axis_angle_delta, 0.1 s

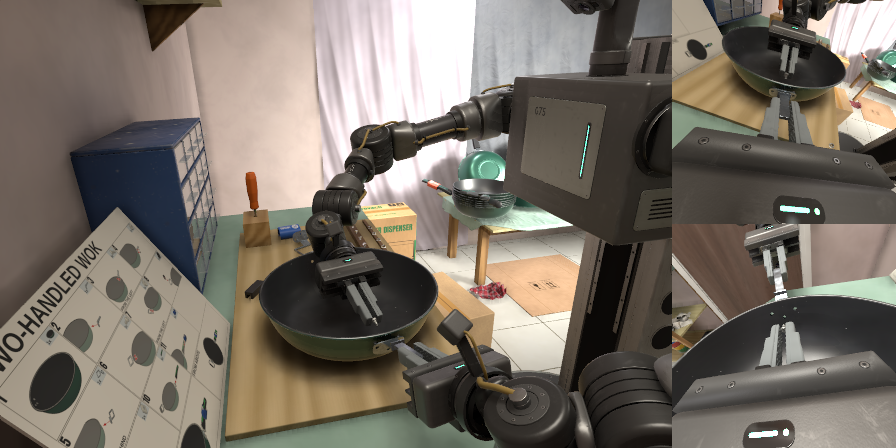R 560 178 90, -20 93 -32, 98 21 0, 7. L 534 307 109, 20 -94 -29, -98 -21 0, 13. Base. Camera 695 733 475, -14 -92 -36, -98 17 -5

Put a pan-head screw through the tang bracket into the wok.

right position: 0.0 0.0 0.0; gripper: 0.0
left position: 0.0 -0.4 0.2; gripper: 0.0
base: 0.0 0.0 0.0
